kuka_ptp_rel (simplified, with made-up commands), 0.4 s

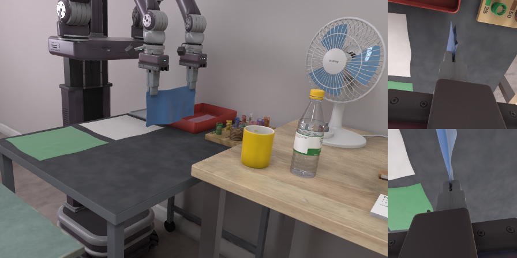R joints 0 40 18 83 0 38 -90, 512 -192 203, 0 0 -100, 100 -1 0, 2. L joints -22 41 28 64 0 47 110, 517 8 204, 0 0 -100, 100 -2 0, 2. Torso joints 822. Base. Camera 1293 -967 421, -58 76 -30, 78 62 7

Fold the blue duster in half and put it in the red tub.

R: PTP_REL {A1 -6.11, A2 -0.69, A3 0.14, A4 0.38, A5 0.02, A6 0.19, A7 6.09}
R: GRIP(0.0)
L: PTP_REL {A1 5.33, A2 -4.70, A3 2.64, A4 5.03, A5 0.20, A6 -3.04, A7 -5.00}
L: GRIP(0.0)
